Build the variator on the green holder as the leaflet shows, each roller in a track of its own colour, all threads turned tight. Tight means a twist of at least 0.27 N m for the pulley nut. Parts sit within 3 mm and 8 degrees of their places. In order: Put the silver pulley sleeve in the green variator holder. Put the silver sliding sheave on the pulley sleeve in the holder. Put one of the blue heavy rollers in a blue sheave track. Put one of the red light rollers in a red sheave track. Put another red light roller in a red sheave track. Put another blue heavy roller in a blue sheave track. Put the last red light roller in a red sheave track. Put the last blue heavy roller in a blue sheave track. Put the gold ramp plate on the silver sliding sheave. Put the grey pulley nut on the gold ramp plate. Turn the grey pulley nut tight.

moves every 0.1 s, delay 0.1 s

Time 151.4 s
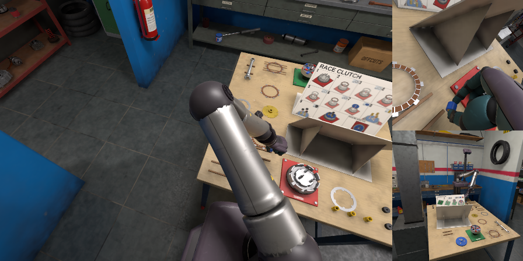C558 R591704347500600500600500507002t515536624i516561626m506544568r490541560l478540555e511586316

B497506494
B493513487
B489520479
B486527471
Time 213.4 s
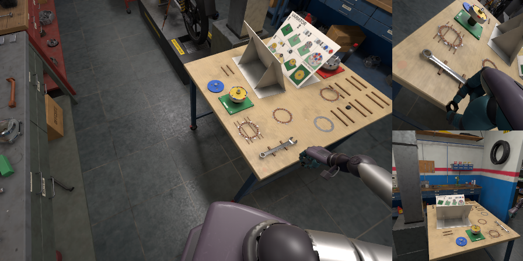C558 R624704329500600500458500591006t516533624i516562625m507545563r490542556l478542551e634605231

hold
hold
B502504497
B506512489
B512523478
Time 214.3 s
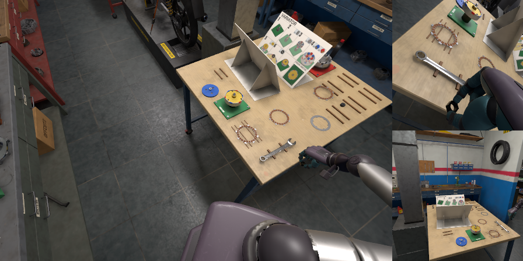C558 R623703330500600500458500591006t516533624i516562625m507545563r490542556l478542551e633605232

B533558445
B534558444
B533557445
B530553448
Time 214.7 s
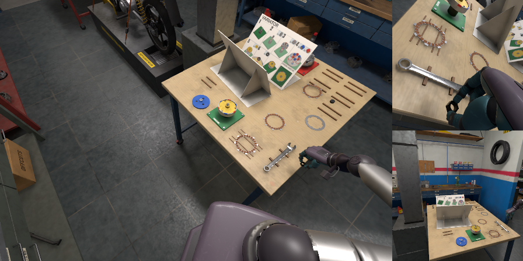C558 R624703329500600500458500591006t516533624i516562625m507545563r490542556l478542551e631605232

B527548454
B522540461
B517532470
B511521480
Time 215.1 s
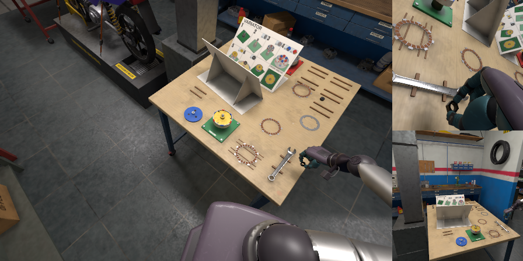C558 R624704329500600500458500591006t516533624i516562625m507545563r490542556l478542551e634605231

Rt499510497r499501500 B505510491
hold
hold
hold
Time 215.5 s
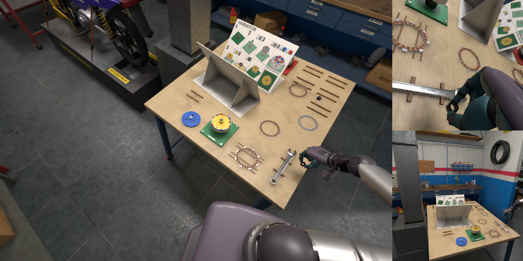C558 R624703329500600500458500591006t515533624i516563625m507545563r490543556l478542551e634605231

hold
hold
hold
hold
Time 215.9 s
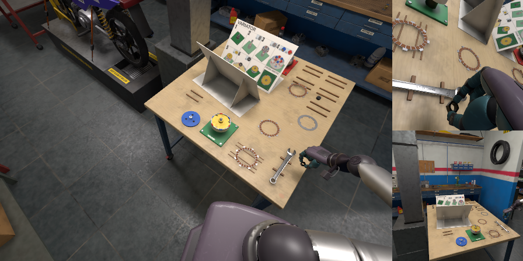C558 R624704329500600500458500591006t515533624i516563625m507545563r489543556l478542551e633605231

R493498503500497500500
R486496508500494500500
R473492517500488500500
R460489526500483500500
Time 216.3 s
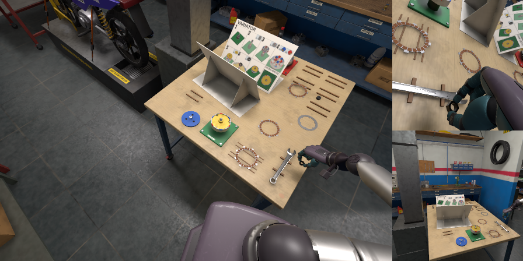C558 R622703330500600500456500590006t515533624i516563625m507545563r489543556l478542551e633605232

R447487535500477500500t501510497
R438486542500474500500
R432487546500472500500e499507560
R429488547500472500500e495509566
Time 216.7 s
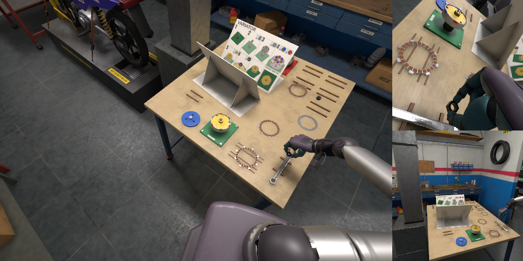C558 R606699342500600500435500576006t515533624i516563625m507545563r489543556l478542551e634605244

R428489547500472500500e490512571
R427490547500473500500e485511572
R427491547500474500500e479514575
R427492547500474500500e473513575
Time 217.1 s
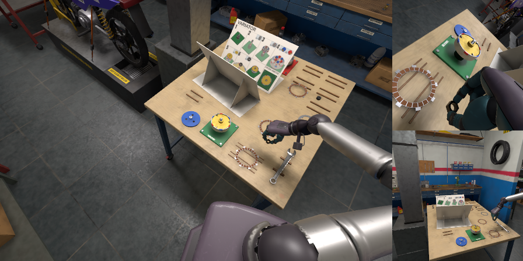C558 R584696356500600500415500553006t515533624i516563625m507545563r489543556l478542551e632608265

R427494547500474500500e466515576
R427495547500474500500e459518576
R427497547501473500500e452520574
R428498547501473500500e444520573
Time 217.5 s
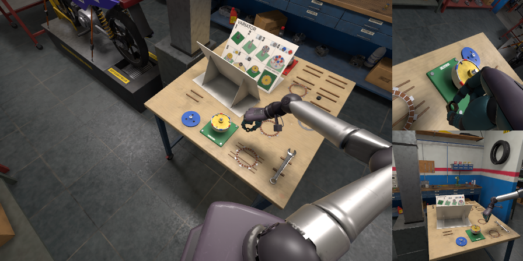C558 R562694371501600499404501527006t515533624i516563625m507545563r489543556l478542551e623612288

R433500543501475500500
R440500538500477500500
R454501529500482500500
R467500520501487500500
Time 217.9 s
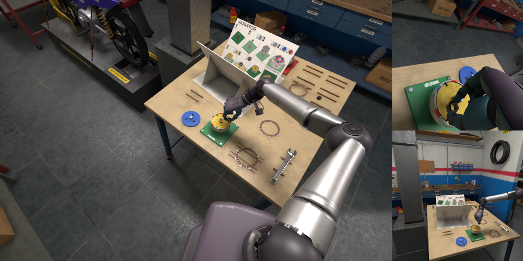C558 R542694385501600500400501501006t515533624i516563625m507545563r489543556l478542551e606617309

R481500511501492500500
hold
hold
hold
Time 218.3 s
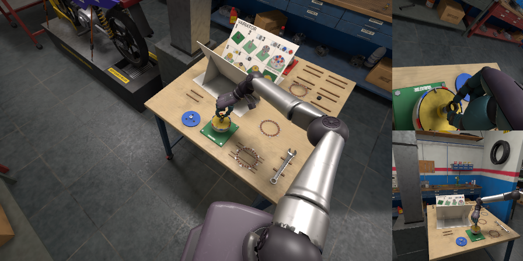C558 R536694389501600500400501491006t515533624i516563625m507545563r489543556l478542551e596619317

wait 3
R501499499
R502499498
Rt502510497i501491498
hold
R501499499
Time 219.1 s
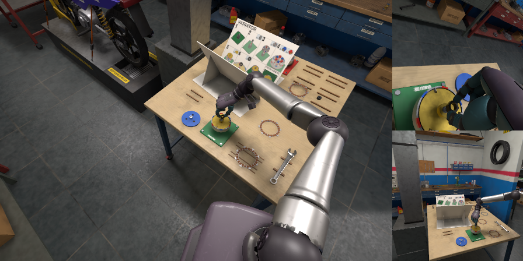C558 R536694389501600500400501491006t516533624i515563625m507545563r489543556l478542551e596619317

hold
hold
hold
R500500499500499501500
R500502499499497502500t499509497i501489497
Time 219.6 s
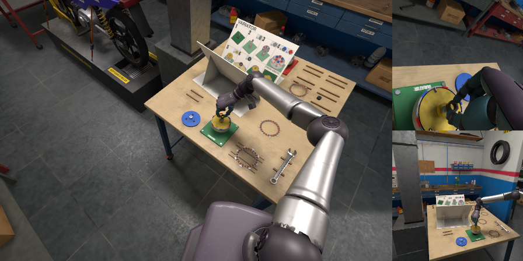C558 R536694389501600500400501491006t517533624i515563625m507545563r489543556l478542551e596619317

R500505500499496503500
R500506500499495503500
R501507500500496503500
R501507500
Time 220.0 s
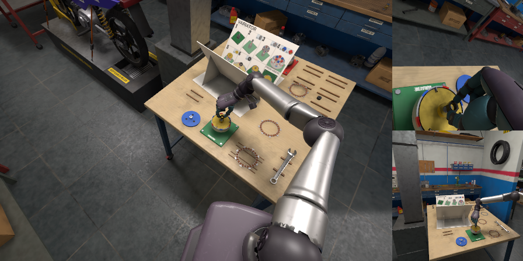C558 R536696390498600499401498487006t516533624i515563625m507545563r489543556l478542551e594622317

R500507499
R500507499
R500508499
R500498498
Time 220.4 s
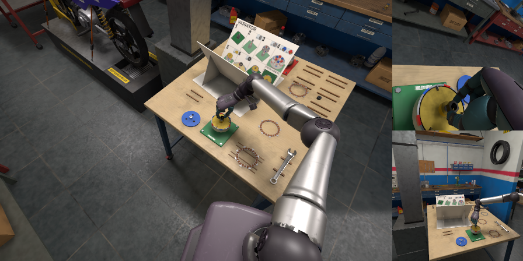C558 R536698390497600500401496486006t516533624i515562625m507545563r489543556l478542551e593624318

hold
R501493499
hold
hold
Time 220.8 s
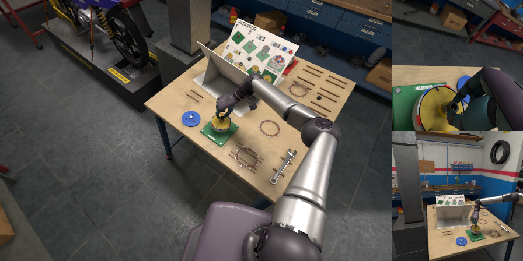C558 R536698390497600500401497485006t516533624i515563625m507545563r489543556l478542551e593623318

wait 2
R500500498
R501501498
R501502498
R501503499
R501503499
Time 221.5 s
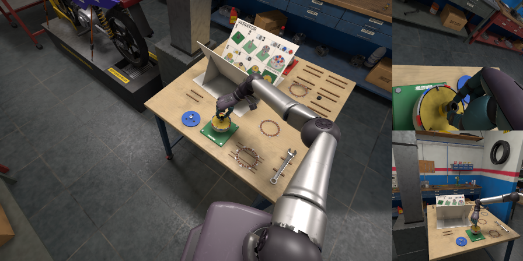C558 R536698390497600499401497485006t516533624i515563625m507545563r489543556l478542551e593624318

hold
hold
R501500498
R501501498
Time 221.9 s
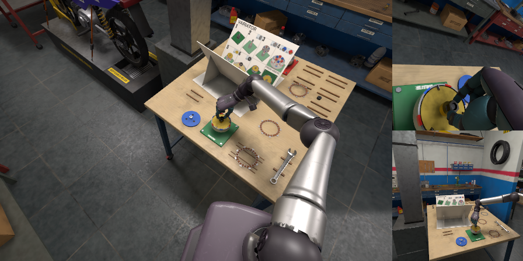C558 R536699390497600499401497485006t516533624i515563625m507545563r489543556l478542551e593624318

hold
R500502499
R500502499
R500502499
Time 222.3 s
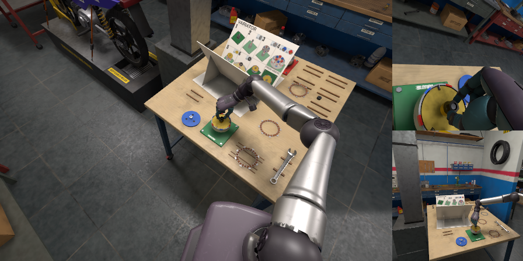C558 R536699390497600499401497486006t516533624i515563625m507545563r489543556l478542551e593624318

R501502499t499508498i502489496
R501502499
hold
hold
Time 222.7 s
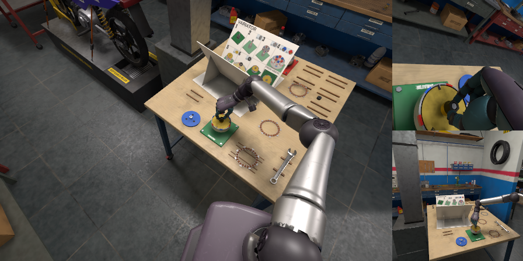C558 R535700390497600499401497485006t515534624i515563625m507545563r489543556l478542551e593625318

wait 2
R501502498
hold
R501503498
R501502498
hold
R501501498
hold
R500501498
hold
R501500499
R501499498
R501500498t501509497
hold
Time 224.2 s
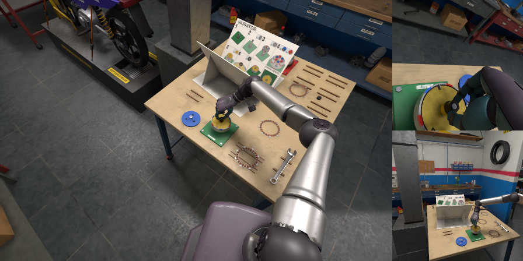C558 R535700390497600500401497486006t514533624i516562625m507545563r489543556l478542551e593625318

R501501498
hold
hold
R502500498
hold
R501500498
R501501498t502508498
hold
R500502498
R501501498
R501500497
R501500497
R500501497
hold
R500502498
hold
R500501497
R500500498
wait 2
R500501498
